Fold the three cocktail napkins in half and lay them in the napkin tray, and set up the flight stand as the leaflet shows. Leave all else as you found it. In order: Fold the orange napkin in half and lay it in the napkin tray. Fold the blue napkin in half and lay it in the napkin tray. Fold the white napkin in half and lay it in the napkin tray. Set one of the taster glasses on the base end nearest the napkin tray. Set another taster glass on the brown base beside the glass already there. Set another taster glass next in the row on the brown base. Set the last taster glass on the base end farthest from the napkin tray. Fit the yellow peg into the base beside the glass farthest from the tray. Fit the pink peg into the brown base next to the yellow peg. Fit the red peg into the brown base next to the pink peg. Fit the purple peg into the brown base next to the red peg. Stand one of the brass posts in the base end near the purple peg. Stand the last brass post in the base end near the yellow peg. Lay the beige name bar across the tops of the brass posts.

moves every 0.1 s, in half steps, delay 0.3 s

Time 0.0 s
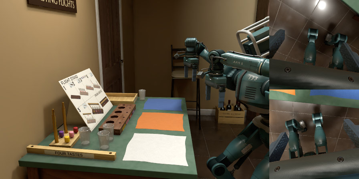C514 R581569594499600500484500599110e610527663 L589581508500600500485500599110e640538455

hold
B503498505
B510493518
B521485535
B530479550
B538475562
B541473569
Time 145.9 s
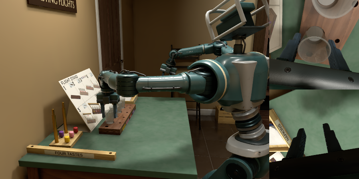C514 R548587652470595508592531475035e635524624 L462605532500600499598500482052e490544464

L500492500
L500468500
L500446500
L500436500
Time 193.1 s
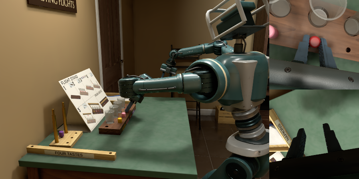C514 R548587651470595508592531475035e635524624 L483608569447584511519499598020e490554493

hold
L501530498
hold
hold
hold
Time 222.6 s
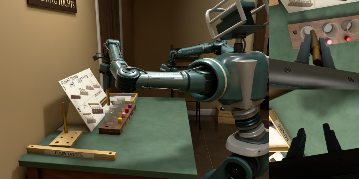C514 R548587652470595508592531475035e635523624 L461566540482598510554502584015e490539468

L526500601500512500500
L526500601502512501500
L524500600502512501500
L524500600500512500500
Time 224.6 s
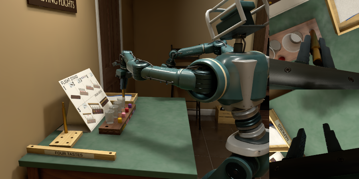C514 R548587652470595508592531475035e635523624 L476584605484598514571501570015e505542527

L499506494
L500508496
L501508498
L500508500
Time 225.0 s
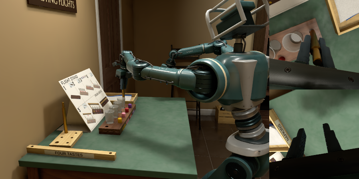C514 R548587652470595508592531475035e635523624 L476584605484598514571501570015e505542527

L500508500
L500508500
L500508500
L500508500
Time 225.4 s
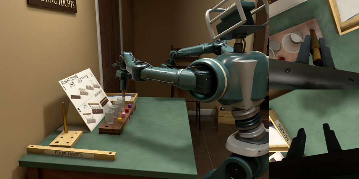C514 R548587652470595508592531475035e635523624 L476586605484598514572501570015e504543526

L500508500
L500508500
L500508500
L500508500
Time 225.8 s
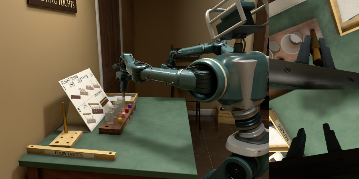C514 R548587652470595508592531475035e635523624 L476588605484598514572501570015e504544526

L500508500
L500508500
L500508500
hold
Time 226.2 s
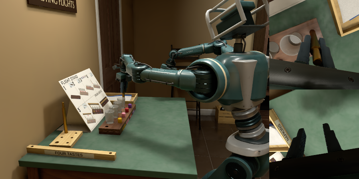C514 R548587652470595508592531475035e635523624 L476590605484598514572501570015e504545526

hold
hold
L500502500
L500508500
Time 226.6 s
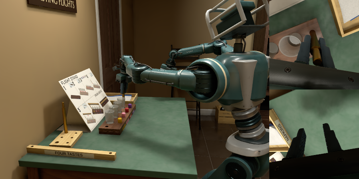C514 R548587652470595508592531475035e635523624 L476591605484598514572501570015e504546526

L500514500
L500516500
L500520500
hold
L500522500
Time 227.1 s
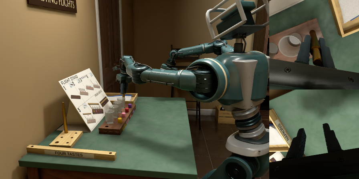C514 R548587651470595508592531475035e635523624 L476591605484598514572501570015e504546525

L500524500
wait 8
L500526500
hold
hold
L499510502
L499514502
L500512500
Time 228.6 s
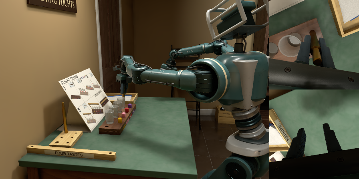C514 R548587651470595508592531475035e635523624 L476591605483597515571501570015e503546525

L500508500
L500504500499500497500
L500500500
hold
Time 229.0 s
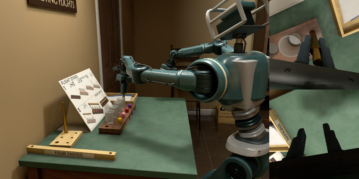C514 R548587651470595508592531475035e635523624 L476591605484598515571502570015e504546525

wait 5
L503498499
L503496499
hold
hold
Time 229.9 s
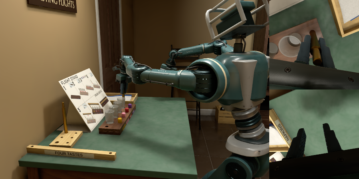C514 R548587652470595508592531475035e635523624 L476591605484598514571501570015e504546525

hold
L503492499
L503484499
L503480499
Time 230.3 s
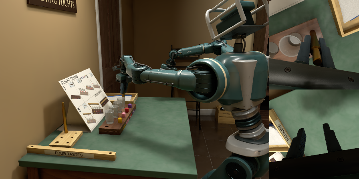C514 R548587652470595508592531475035e635523624 L476591605484598514571501570015e504546525

L501484498
L500488500
L498492499499500497500
L497494501
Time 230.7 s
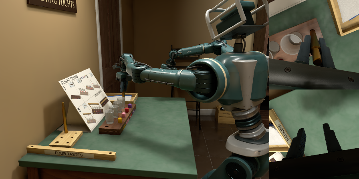C514 R548587652470595508592531475035e635523624 L476588605485598514572501570015e504544526

L497496501501500498500
hold
hold
hold
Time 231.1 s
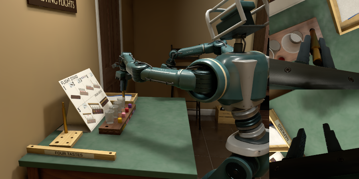C514 R548587652470595508592531475035e635523624 L476586605486598514572500570015e504544526

L498500499
L496500500
hold
L499504502
L500506500
L500508500
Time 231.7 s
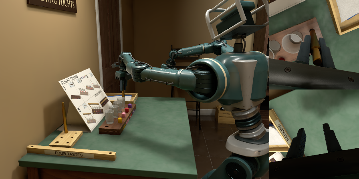C514 R548587652470595508592531475035e635523624 L475586605486598514572500570015e504544526

L500506500
L500506500
L500508500
L500508500
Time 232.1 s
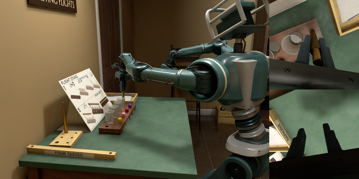C514 R548587652470595508592531475035e635523624 L475587605486598515572500570015e504544526

L500508500
L500506500
L500506500
L500506500
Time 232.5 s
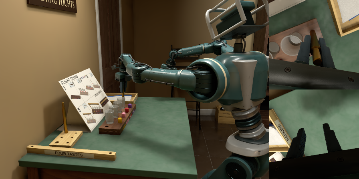C514 R548587652470595508592531475035e635523624 L475589605486598515572500570015e504545526

L500506500
L500506500
L500506500
L500508500
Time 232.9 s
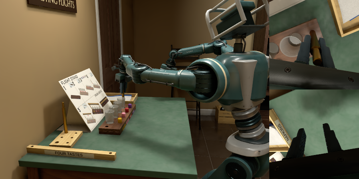C514 R548587652470595508592531475035e635523624 L475590605486598515572500570015e504546526

hold
L500500500
hold
hold
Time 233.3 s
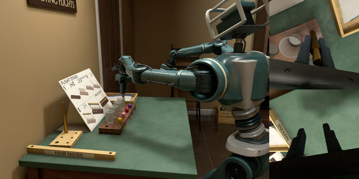C514 R548587651470595508592531475035e635523624 L475591605486598515572500570015e504546526

hold
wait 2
L500502500
L500506500
L500512500
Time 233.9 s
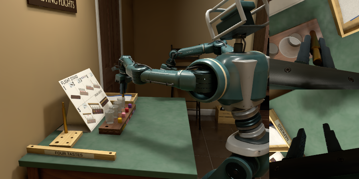C514 R548587652470595508592531475035e635523624 L475591605486598515572500570015e504546526

L500518500498500499500
L500524500
L500530500
L498536499
L498540499
L498544499
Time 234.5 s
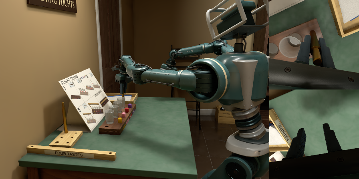C514 R548587651470595508592531475035e635523624 L476591605485598515572500570015e504547526

L498546499
hold
L497548501
hold
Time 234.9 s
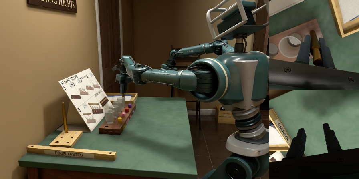C514 R548587651470595508592531475035e635523624 L476591605485598515572500570015e504547526

L498548499
hold
L498548499
hold
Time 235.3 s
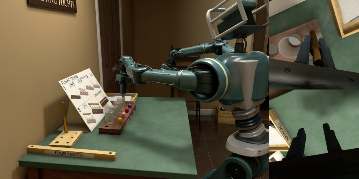C514 R548587651470595508592531475035e635523624 L476592605485598515571500570016e504547526

L498548499
hold
L498548499
hold
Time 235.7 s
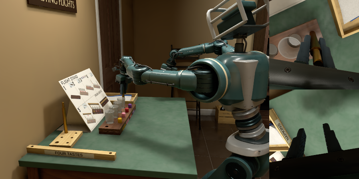C514 R548587651470595508592531475035e635523624 L476592605484598516572500570015e504547526

hold
L497522501498500496500
L498534499
hold
L499528497
L498524499496500495500
L498518499
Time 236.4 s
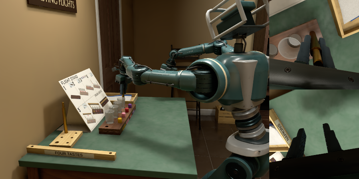C514 R548587651470595508592531475035e635523624 L476592605485598516572500570015e504548525

L501514498
L501508498
hold
hold
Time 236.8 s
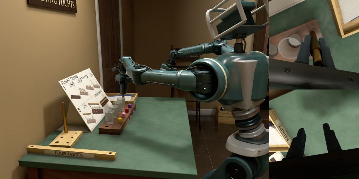C514 R548587651470595508592531475035e635523624 L475592605486598515572500570015e504547526

hold
L501506498
L501502498
L501500498
L501498498
hold
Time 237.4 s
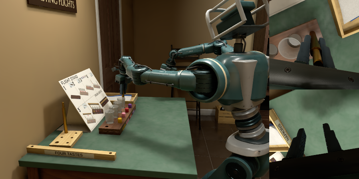C514 R548587651470595508592531475035e635523624 L475592605486598515572500570015e504547526

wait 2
L501502498
hold
L501504498
hold
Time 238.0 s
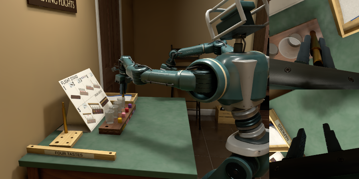C514 R548587652470595508592531475035e635523624 L475592605486598514572500570015e504547526

hold
L500502500498500499504
hold
L500502500500500500510
L501502498500500500507
L500500500500500500516
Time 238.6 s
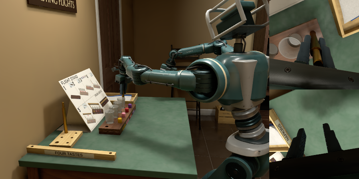C514 R548587652470595508592531475035e635523624 L475592605486598514572500570015e504547526

L500500500
hold
hold
L502498497
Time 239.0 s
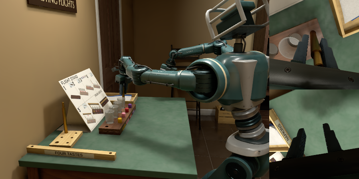C514 R548587651470595508592531475035e635523624 L475592605486598514572500570028e504547526

L513490487
L526482474
L531476465
L531478465500500500503
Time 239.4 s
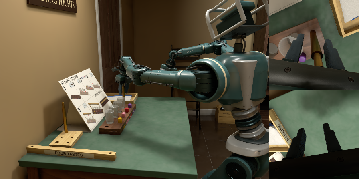C514 R548587652470595508592531475035e635523624 L476592604486598514572500570040e504547526

L520486479
hold
hold
L500500500
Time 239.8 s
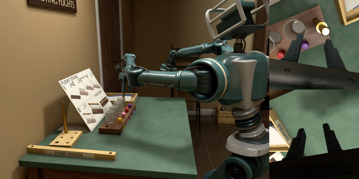C514 R548587651470595508592531475035e635523624 L482588598486598515572500570043e499547518

hold
hold
hold
hold
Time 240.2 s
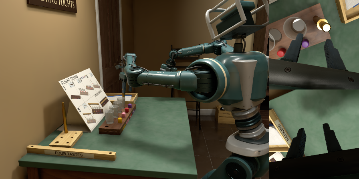C514 R548587652470595508592531475035e635523624 L482587598486598514572500570043e498547517

hold
L499500502
hold
hold
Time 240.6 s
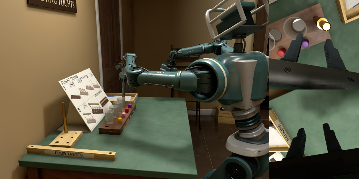C514 R548587652470595508592531475035e635523624 L482587598486598514572500570043e498547517

hold
L492494464
L482488427e465496428
L477486405
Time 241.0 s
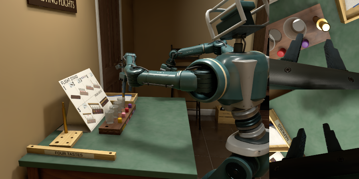C514 R548587652470595508592531475035e635523624 L482587598486598514572500570043e498547517

L479484409
L481486410
L479486409
L479486409
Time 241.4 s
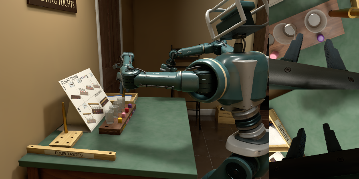C514 R547587651470595508592531475035e635523624 L479585583486598515572500570043e493547505

L478486411
L471492411
L462500410e501494420
L456504411
